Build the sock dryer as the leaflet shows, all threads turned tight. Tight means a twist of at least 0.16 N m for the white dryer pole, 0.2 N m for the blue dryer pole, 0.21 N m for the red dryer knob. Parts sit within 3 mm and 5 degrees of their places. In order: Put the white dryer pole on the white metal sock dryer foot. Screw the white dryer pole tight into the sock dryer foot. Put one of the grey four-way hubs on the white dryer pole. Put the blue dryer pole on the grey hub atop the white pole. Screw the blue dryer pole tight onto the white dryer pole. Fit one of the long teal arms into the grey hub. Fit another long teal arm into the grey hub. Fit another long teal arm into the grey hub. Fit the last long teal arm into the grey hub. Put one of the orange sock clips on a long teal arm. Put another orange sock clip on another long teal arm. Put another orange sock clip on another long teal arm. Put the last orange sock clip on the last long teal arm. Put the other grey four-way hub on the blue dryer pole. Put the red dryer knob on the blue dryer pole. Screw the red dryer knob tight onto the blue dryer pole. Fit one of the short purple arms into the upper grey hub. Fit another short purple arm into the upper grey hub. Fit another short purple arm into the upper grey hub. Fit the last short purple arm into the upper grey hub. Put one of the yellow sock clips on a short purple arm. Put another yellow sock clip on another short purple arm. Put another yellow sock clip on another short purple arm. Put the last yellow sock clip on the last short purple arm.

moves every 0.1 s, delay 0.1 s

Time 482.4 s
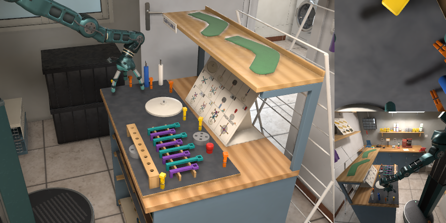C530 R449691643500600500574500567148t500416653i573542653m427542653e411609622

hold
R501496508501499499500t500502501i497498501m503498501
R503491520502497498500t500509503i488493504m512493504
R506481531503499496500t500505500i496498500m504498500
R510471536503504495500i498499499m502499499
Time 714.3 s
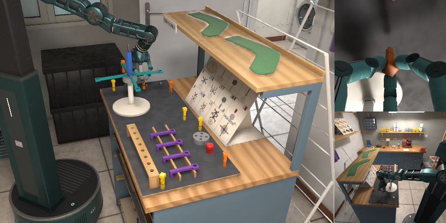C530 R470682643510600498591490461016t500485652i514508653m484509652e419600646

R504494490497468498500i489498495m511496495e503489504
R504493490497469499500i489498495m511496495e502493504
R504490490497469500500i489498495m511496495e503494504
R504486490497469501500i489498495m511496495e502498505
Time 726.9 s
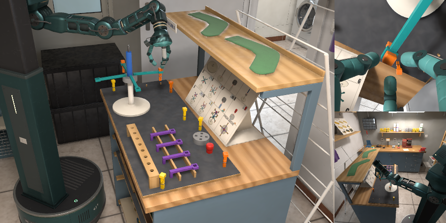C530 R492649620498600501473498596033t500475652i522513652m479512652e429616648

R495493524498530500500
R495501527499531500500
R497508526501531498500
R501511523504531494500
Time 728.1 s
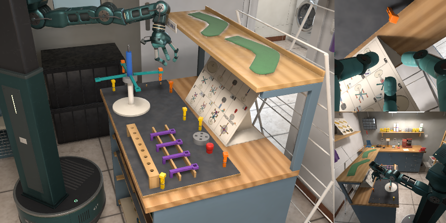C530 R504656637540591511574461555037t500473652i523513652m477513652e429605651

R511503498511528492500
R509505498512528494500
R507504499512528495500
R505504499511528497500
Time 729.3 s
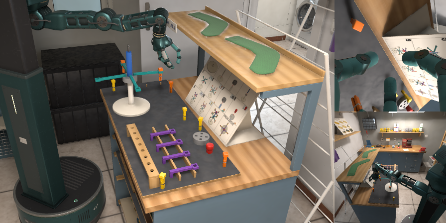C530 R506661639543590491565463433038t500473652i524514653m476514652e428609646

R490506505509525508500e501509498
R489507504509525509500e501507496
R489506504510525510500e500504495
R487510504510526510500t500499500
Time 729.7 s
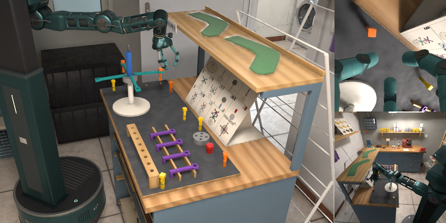C530 R501664641527596491539480410038t500473652i524514653m476514652e428612645

R489508505509527510500
R491509504509528511500
R493510504508529510500
R495510503507530509500i501500500m499500500
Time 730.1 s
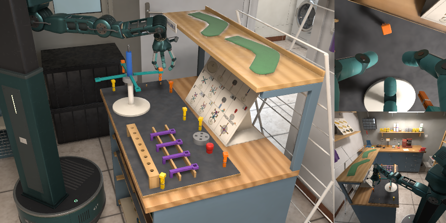C530 R497667642511599495507495400038t500472652i524514653m476514652e428616644

R498512503505531508500
R502512502504532506500
R505513502502532504500
R508512502501532502500e495523505
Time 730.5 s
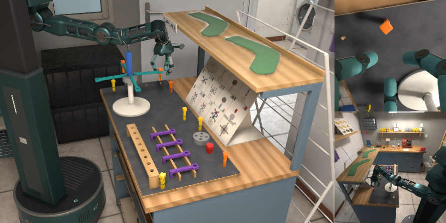C530 R496672644500600500462500408039t500472652i524514653m476514652e427625643

R510511503500532500500
R510510503500531499500
R510510504501531499500
R512507505501531498500
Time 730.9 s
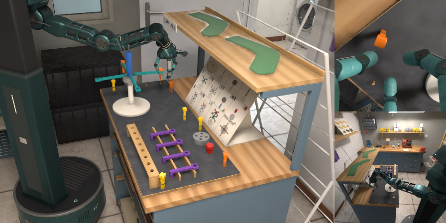C530 R501677645500600502421501439039t500472652i524514653m476514652e425636647

R511507506501528499500
R509507506500523500500
R507508505498516500500
R504510504497510501500
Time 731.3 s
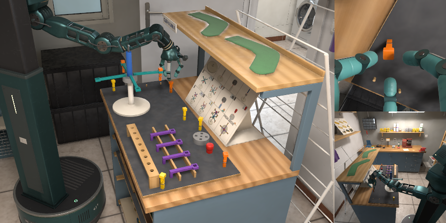C530 R505680647501600502405501467039t500472652i524514653m476514652e425639650

R502507503498505501500
hold
hold
R499500499500499500500i499500500
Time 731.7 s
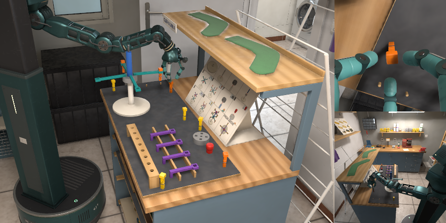C530 R506682648500600500404500474039t500472652i524514653m476514652e425639653

R499506498500495500500t500501500i498499500m501499500
R499512497500492499500t500504499i494497498m505497498
R499513498500494499500t500502500i498499500m502499500
R499510499t500501500i498499500m502499500
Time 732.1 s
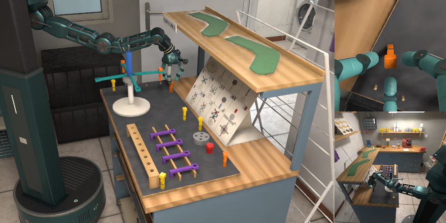C530 R505686647501600500406501466033t500475652i521512652m479512651e424641652

R500506500500499500500t500504499i495497498m505497499
R500503500t500501500i499499500m501500500
R500501500t500504499i496497498m504498498
Rt500499501i503502501m497501501
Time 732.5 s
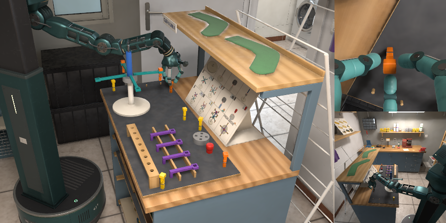C530 R505688647501600500406500465028t500477652i518511651m481511651e424641652

Rt500503501i498499501m502499501
Rt500503501
Rt500504500
Rt500505500i496498500m504498500
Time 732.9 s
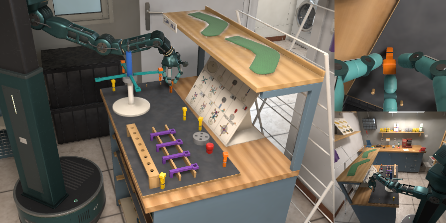C530 R505688647501600500406501465023t500480652i517510652m482510652e424641652

Rt500505500i496498500m504498500
Rt500501500i500500501m504498500
Rt500499500m504498500
Rt500503499i496498498m502499499
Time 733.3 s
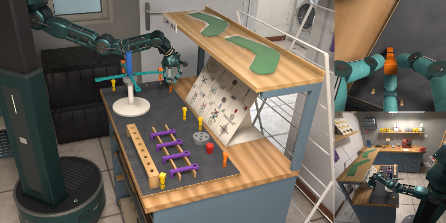C530 R505688647501600500406501465020t500482653i517510653m485509653e424641652

Rt500508497i492495496m505497497
Rm503498498
Rt500506498
Ri493495497
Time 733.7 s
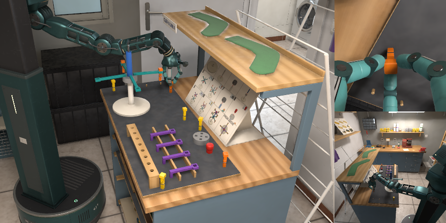C530 R505688647501600500406500465017t500483653i516509653m487508652e424641652

hold
Ri493495497
hold
R500493498
R500481494501501500500
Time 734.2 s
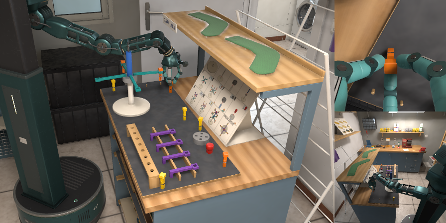C530 R505688647501600500406501465017t500483653i516509653m487508652e424641652

R503475482502504499500
R506478466502508498500
R508480455501512497500i493495496
R508477452499515497500i494495496
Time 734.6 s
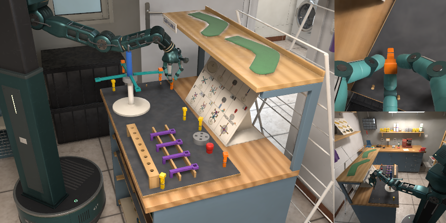C530 R507679637503600502404503473017t500483653i516509653m487508652e426632645

R505474456498516498500t500506497i494495496
R501472461498518499500i493494496m503498498
R497470463499519499500i494494497
R494468463500518499500i494494497
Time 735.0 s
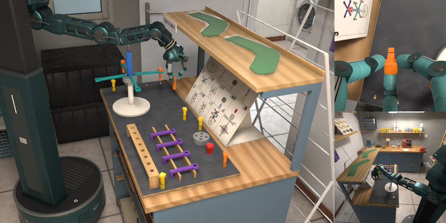C530 R509668619505600499400505498017t500483653i516509652m487508652e426619638

R489468461500516500500i494494497
R481469461500513501500i493494497m502499499
R473472462500509503500i493494497
R468475464501506504500i493494497m503498499
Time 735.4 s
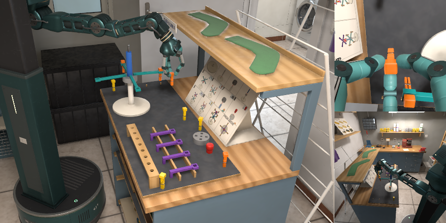C530 R503655602504600499402505519017t500483653i516509653m487508651e423613630

R466475466501503504500t500507497i492493496m504498498
R464477466501502503500t500506497i493494496m503498499
R463479466t500507497i492493495m504498498
R461481467i492493495m505497498
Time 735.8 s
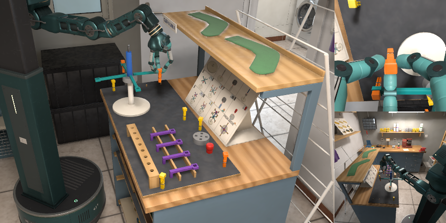C530 R491645589500600500403500524017t500483653i515509653m487508652e420613623

R461484469i492493496
R463489472500500500500i492493496
R471499478i493493496m503498498
R481511487500499500500t500506498i494494497m501499500
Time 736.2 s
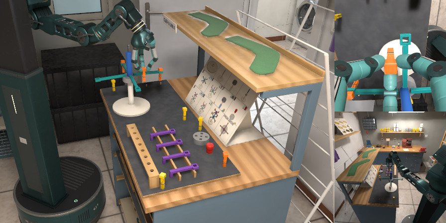C530 R474639576500600500403501524016t500483652i515509653m487508652e413617613

R491514494i494494497
R498509499i494494496m502499499
R500502500i493493496
Ri493493496
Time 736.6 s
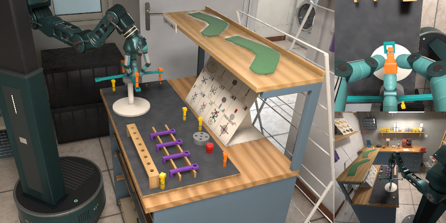C530 R469643572501600500403501523017t500483653i516509653m486508652e410623611

Ri494493496
R500500500500500499500i494494496
R501502500501499498500i494493496
R501504500i494493496
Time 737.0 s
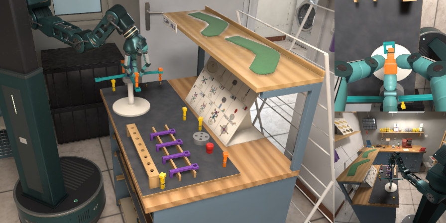C530 R469643572501600500403501523017t500483653i515509652m486508652e410624611

R501504500i494493497
R500504501i494493497
R500505501i494493497
R500505501i494493496
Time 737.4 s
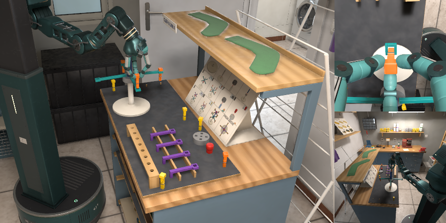C530 R470644572502600501403502523017t500483653i516509653m486508652e410625610

R500504500i494493496
Ri494493496
R500501500i494493497
Rt500507497i494493497
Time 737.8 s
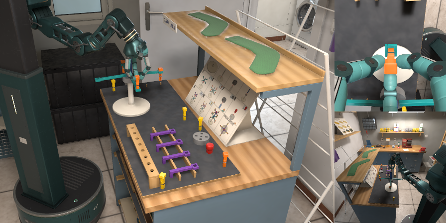C530 R470646572502600501403502523017t500483653i515509652m486508652e410626611

Ri494493497
Ri494493496
R499503500i493493496
R499509500i493493496
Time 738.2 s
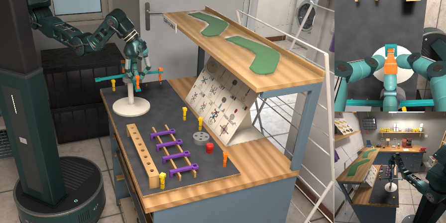C530 R470646572502600501403502523017t500483653i515509653m486508652e409627611

R500514501t500506497i494494496
R500516501i494494496
R500515501i494494496
R499513500i494493496
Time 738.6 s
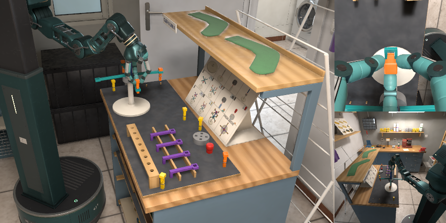C530 R470652572502600501403502523017t500483653i515509652m486508652e409632611

R500510500i494493497m501499500
R500508500i494493497
R500505500i494493497
R500503500i494493496m502499499
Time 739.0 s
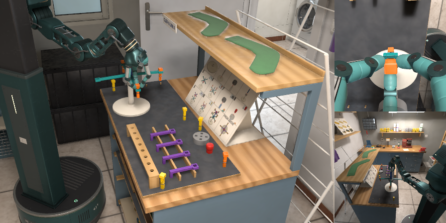C530 R470656572502600501403502523017t500483652i516509652m486508652e408634612

Rt500503498i497497498m501499499
R499501501t500501500i499500500m499500500
Rt500499500i501500500
R500500500t500498500i501501500m498501500
